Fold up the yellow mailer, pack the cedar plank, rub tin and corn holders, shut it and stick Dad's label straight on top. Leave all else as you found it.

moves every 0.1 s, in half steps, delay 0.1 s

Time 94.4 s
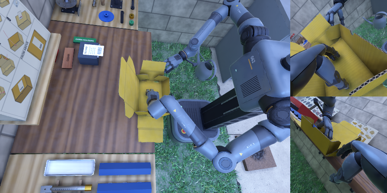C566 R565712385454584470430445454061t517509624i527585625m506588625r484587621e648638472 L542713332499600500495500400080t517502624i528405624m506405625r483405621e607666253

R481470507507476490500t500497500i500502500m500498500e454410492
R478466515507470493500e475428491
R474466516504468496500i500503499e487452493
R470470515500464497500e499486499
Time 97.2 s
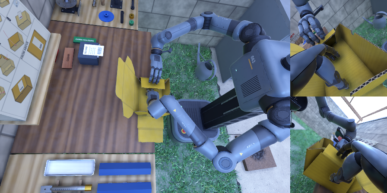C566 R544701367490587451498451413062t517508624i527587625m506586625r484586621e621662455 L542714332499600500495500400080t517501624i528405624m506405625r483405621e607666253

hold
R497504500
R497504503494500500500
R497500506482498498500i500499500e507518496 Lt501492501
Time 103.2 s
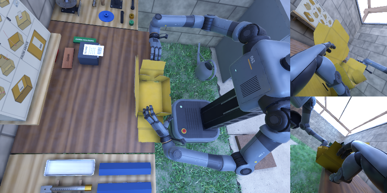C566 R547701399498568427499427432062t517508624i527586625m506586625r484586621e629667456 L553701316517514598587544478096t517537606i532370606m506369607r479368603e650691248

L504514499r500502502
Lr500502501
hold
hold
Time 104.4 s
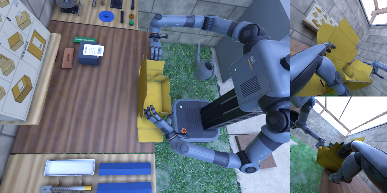C566 R547701399498568427499427432062t517508624i527586625m506586625r484586621e629667456 L553702320499514599589545495096t517537606i532370606m506369607r479368603e659693250

L497508497r500501501
L497508497t500497502i500503503m500503503r500504504
R496498496501500499500 L493508496500498494500t500494506i499508507m500508507r501510508
R496496493 L489508491502496496500t500488510i499512510m500512510r501513511
R496496490503498500500 L489508491t500494506i499513509m500512509r501513510
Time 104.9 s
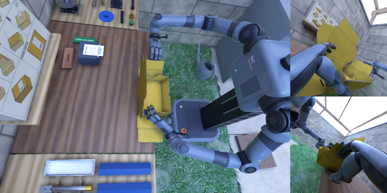C566 R547701398499569427499427431062t517508624i527586625m506586625r484586621e628667456 L552701320498515599589545495096t517533610i531375610m506374612r480371606e659694250

R496496490 L490508493t500504496i499513509m500512509r501514510
R495494491503500500500 L490508493i499512508m500512508r502516510
R495494491e496490504 L490508493i499511507m500512506r502516509
R495496491504500499500 L492508494502500493500i499513505m500513503r502517507
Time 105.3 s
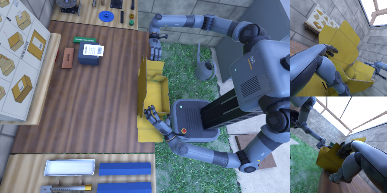C566 R546700396499570429499429430062t517508624i527586625m506586625r484586621e627666457 L550701318497514599589546496096t517535609i530389621m506389623r481381615e657694250

R495496491 L492508497t500501499i499513503m500513501r502517505
R496494490 L492508497500500494500t499491506i500506502m500503501
R496494490503500500500 L493510498t499484510i500505501m500502501r501513503
R495496491 L493508498t499486509i500501500r501511502
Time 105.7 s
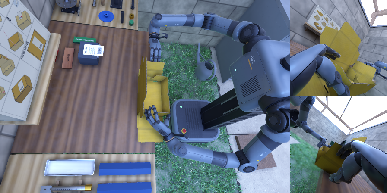C566 R545698394499572430499430428062t517508624i527586625m506586625r484586621e627665457 L549700317496514599588547497096t517533609i528405627m506400625r482391619e656694250

R495496491503498500500 L492508500t500486507i500504500m500504499r501512502
R496496490 L490508501t500490504i500504499m500505499r501513502
R496494490503500500500 L492508500502500496500t500489505i500505499m500506499r501513502
R496494490504500499500 Lt500486504i500507499m500508500r501514501
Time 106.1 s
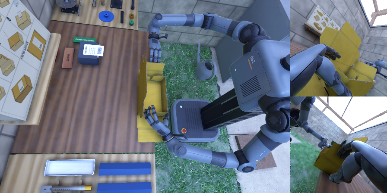C566 R545697393500573432500432427062t517508624i527586625m506586625r484586621e626665457 L548699317496514599588547497096t516519618i528409627m506403625r482397620e655693250

R495496491 L496510501t500484504i499508499m500508500r501514501
Lt501483503i499509499m500509500r501514501
Lt500483503i499509499m500508499r501515501
Lt500474505i499515498m500514499r502520501
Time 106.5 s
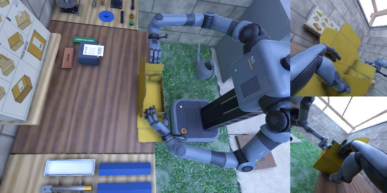C566 R544696391500574433500433426062t517508624i527586625m506586625r484586621e625664456 L547699317496514599588548496075t518508622i527420625m506413625r483402620e655694251

Lt500475504i499514498m500513499r502525501
R496500496 Lt500479503i499508498r502521502
R488500481497498500500 L496514498500496492500t500490501i501495501m500498501r501512501
R483498467493498501500 L500504503502496496500t499509499i502479503m500484502r499489501
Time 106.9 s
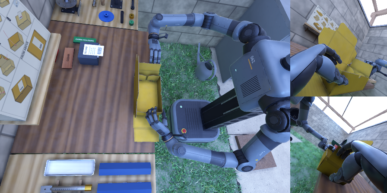C566 R544696391500574433499433426062t517508624i527586625m506586625r484586621e624665455 L547701317496514599588547497043t518490626i525433623m506427624r485422621e655694251

R483498461491500503500 Lt499514498i503472502m500479502r498481500
R483498458489500502500 L501500501501498499500t499514498i502477500m500480500
R488500459489500502500 L500500500t500508498r499490499
R496504457489502502500e493514484
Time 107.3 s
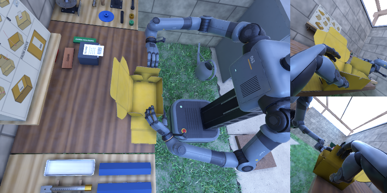C566 R540696382500569427501427431062t517508624i527586625m506586625r484586621e620669450 L547701318494513599589545499082t517503624i528405625m506405625r483404622e656694251

R500510456491502503500
R501514458497502503500
R503516462508504503500
R504516466520504503500
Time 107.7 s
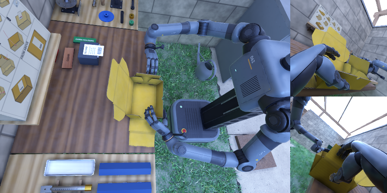C566 R539698372498566425502425434062t517508624i527586625m506586624r484586621e620671448 L547701318494513599589545499086t517504624i528403625m506402625r483402621e656694251

R502512476528504504500
R502508484534504504500
R503506489535502502500
R502506490532502502500
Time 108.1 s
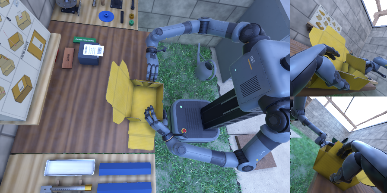C566 R540701368494581441501441419062t517508624i527586625m506586625r484586621e618665451 L547701318494513599589545499086t517504624i528403625m506402625r483402621e656694251

R500506494521502502500e490472510
R500504497507500502500
Ri500499500
hold
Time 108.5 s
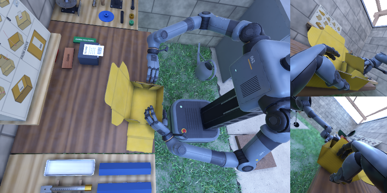C566 R540702367493587451502451413062t517508624i527586625m506586625r484586621e617662452 L547701318494513599589545499086t517504624i528403625m506402625r483402621e656694251

hold
hold
R501500499
R503500500
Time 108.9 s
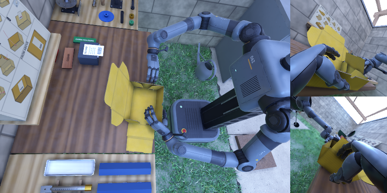C566 R540702367493587451502451413061t517508624i527585625m506586625r484586621e617662452 L547701318494513599589545499086t517504624i528403625m506402625r483402621e656694251

Ri500501500
hold
hold
hold
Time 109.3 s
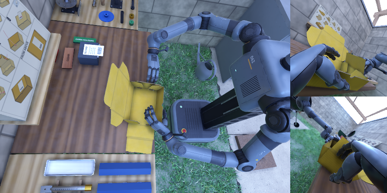C566 R540702368493587451502451413062t517508624i527585625m506586625r484586621e617662452 L547701318494513599589545499086t517504624i528403625m506402625r483402621e656694251

R501494510 L500474500t500497500i500502500m500502500r500502500
R502490523 L500448500499502501500t500496501i500501500m500501500r500503500
R503488530 L496446501490508507500t500488502i500505501m500503500e478472463
R505490531 L490458501481514512500t500480501i499510501m500506500
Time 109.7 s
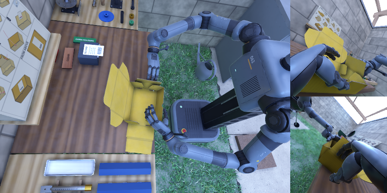C566 R540701370493587451502451413062t517508624i527586625m506586625r484586621e618661453 L547696318495514599589546498082t517502624i528404625m506403625r483404621e656692249

R505496537493500498500 L487470501477520516500t500501500i500499500m500500499
R506502547486498497500 L487478501474522516500t500498500i500502500m500502500
R507504554485498495500 L487482504474520516500t500512499i500495499m500498500
R508504553485498495500e515506508 L489484505475520518500
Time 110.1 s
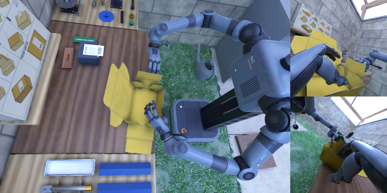C566 R542700380494584446501446416062t517508624i527586625m506586625r484586621e623662456 L545689318507533594581554476071t517494625i528408626m506405624r483405621e644684242

R508506553483498497500e514504506 L490484504475520518500t500507499
R508506553483498497500 L489486502474520516500t500503499
R508506553485498495500 L489486502474520516500
R508506553485498495500 L490484504474522516500
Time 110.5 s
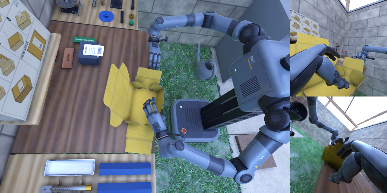C566 R544700391497576435501435424062t517508624i527586625m506586625r484586621e626664457 L542687318515551584568557453080t517501624i528405625m506405625r483405621e634678240

R508504550485496495500 L489486505474522516500
R507504545486498497500 L489486505475520518500
R505504528492498497500 L490490504475520518500
L490492504474520516500
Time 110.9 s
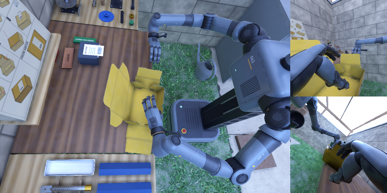C566 R546701401500569427500427431062t517508624i527586625m506586625r484586621e627666456 L540684319520569570551554433080t517501624i528405625m506405625r483405621e624672241

R500500500500500500500 L489494505474520516500
L489496505475520518500
L490502507475520518500
L488506508474520516500
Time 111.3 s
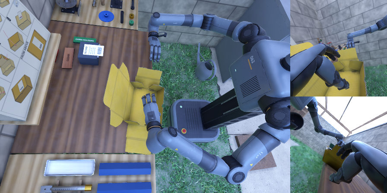C566 R546701402500568427500427432062t517508624i527586625m506586625r484586621e627666456 L538684319520583552533544417080t517501624i528405625m506405625r483405621e615666244

L487506507474520516500
L487506507475522518500
L487508507475522518500
L489510505474520516500
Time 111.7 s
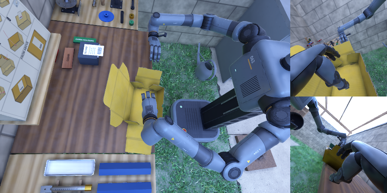C566 R546701402500568427500427432062t517508624i527586625m506586625r484586621e627666456 L535686319515594532514530406080t517501624i528405625m506405625r483405621e607661248

L489510505474520516500
L487508507475520518500
L488508508475520518500
L491510505477518516500
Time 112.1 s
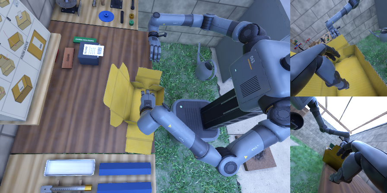C566 R546701402500568427500427432062t517508624i527586625m506586625r484586621e627666456 L531688320506599512496512401080t517501624i528405625m506405625r483405621e602656253

L494506503484512509500
hold
hold
hold
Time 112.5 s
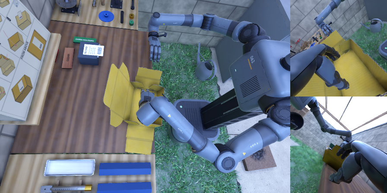C566 R546701402500568427500427432062t517508624i527586625m506586625r484586621e627666456 L530690320501600502488502401080t517501624i528405625m506405625r483405621e600655254

L497536500e503506500
L493572501
L491584503
L491576503
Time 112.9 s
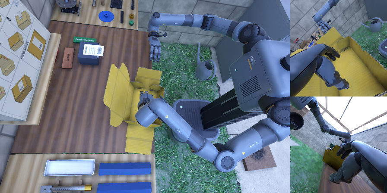C566 R546701402500568427500427432062t517508624i527586625m506586625r484586621e627666456 L529700320501600502488502401080t517501624i528405625m506405625r483405621e601658256

L496560501
L497546500
L499536499
L500526500
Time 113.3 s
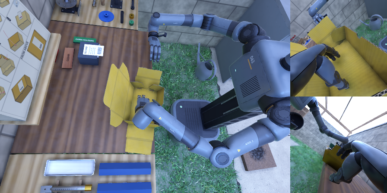C566 R546701402500568427500427432062t517508624i527586625m506586625r484586621e627666456 L528712320501600502488502401080t517501624i528405625m506405625r483405621e601662259

L500514500
L503514500
L508512512503496500500
L516512523504494499500
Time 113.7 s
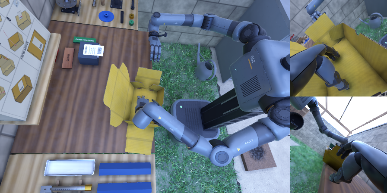C566 R546701402500568427500427432062t517508624i527586625m506586625r484586621e627666456 L528713321500600501488501401083t516504623i528405625m506405625r483405621e601663259

L525510529503494497500t501495501
L527510535503494497500t503492502
L527510535501494499500t503491502
L526508533501494499500t504489502
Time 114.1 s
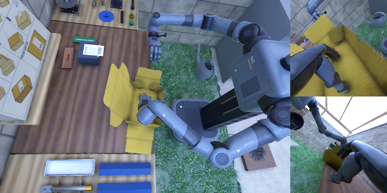C566 R546701402500568427500427432062t517508624i527586625m506586625r484586621e627666456 L532714327500600501493501400085t515507622i528405625m506406624r483405621e603665258

L526508533503494497500t504489502
L526510533503494497500t504489502
L526510533503494497500t504489501m500498500
L525510532504494499500t503492501m500499500e509508495
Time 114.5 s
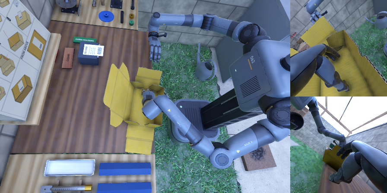C566 R546701402500568427500427432062t517508624i527586625m506586625r484586621e627666456 L537714334500600501497501400083t516505623i528405625m506405625r483405621e605667257

L518510522t502492501i500502500m500501500
L508510509503498497500t502489502i500504500m500503500
L506510503503498497500t502490502
L504508502t502491501i500501500m500502500
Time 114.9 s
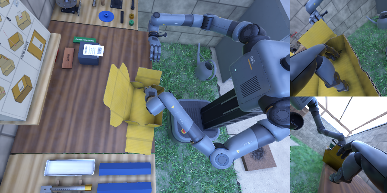C566 R546701402500568427500427432062t517508624i527586625m506586625r484586621e627666456 L539714337500600501500501400082t515505623i528408625m506405624r483405621e605667257

Lt502493501i500499500m500501500
L504508502t502494501i500498500
L510500505t502495501m500499500
L518492508
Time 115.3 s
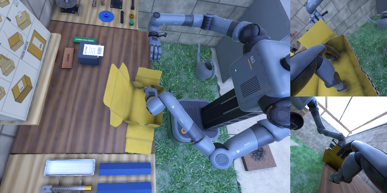C566 R546701402500568427500427432062t517508624i527586625m506586625r484586621e627666456 L540713337500600501500501400079t515503623i528407625m506406624r483405621e605667256

L521492508i500499500
L524494508t501501500i500498500m500499500
L524498508
L522500509
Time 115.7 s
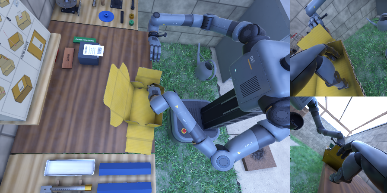C566 R546701402500568427500427432062t517508624i527586625m506586625r484586621e627666456 L545712339500600502500502400079t517501624i528406625m506405624r483405621e607668254

L519500518500498500500t500501500
L518500527500496500500
L516500532500494500500
L516500532500494500500
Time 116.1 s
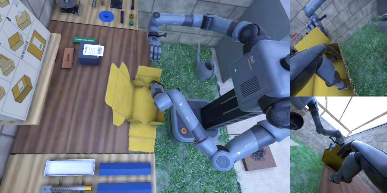C566 R546701402500568427500427432062t517508624i527586625m506586625r484586621e627666456 L549712344500600502503502400080t517502624i528406625m506405624r483405621e608669255

L517500533500496500500
L517498533500496500500
L516500532500494500500
L516500532500494500500
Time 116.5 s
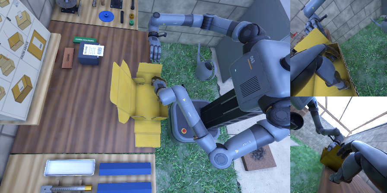C566 R546701402500568427500427432062t517508624i527586625m506586625r484586621e627666456 L553712351500600502507502400080t517502624i528406625m506405624r483405621e608671257

L517500533500496500500i500499499
L517500530500496500500
L517500530500494500500
L516500529500494500500i500499500
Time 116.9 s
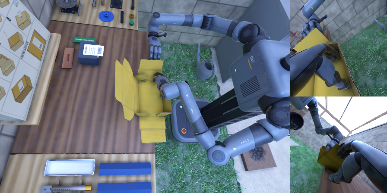C566 R546701402500568427500427432062t517508624i527586625m506586625r484586621e627666456 L557712358500600502511502401080t517502624i528405624m506405624r483405621e607673260

L509500519
L504500507
hold
hold
L484474466500502500500t500505500i500495500m500494500r500494500
